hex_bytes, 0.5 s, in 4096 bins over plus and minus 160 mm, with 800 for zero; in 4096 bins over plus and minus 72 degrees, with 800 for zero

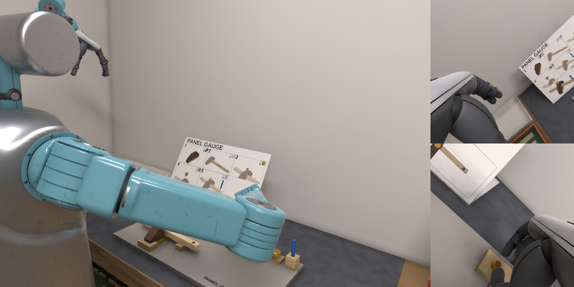R 159 519 850, 0 100 0, 61 0 79, 11, tips 17 29 106, 17 66 108, 6 44 74. L -424 19 1078, 0 100 0, -61 0 -79, 96, tips 15 12 123, 21 -106 124, 4 -106 125. Base. Camera 553, 1 23 97, 100 -4 0

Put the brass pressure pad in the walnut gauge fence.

7FC800872800800800FBE80D82D8008177A2803800800800800800800800800800000800800800800800800800800800800800800
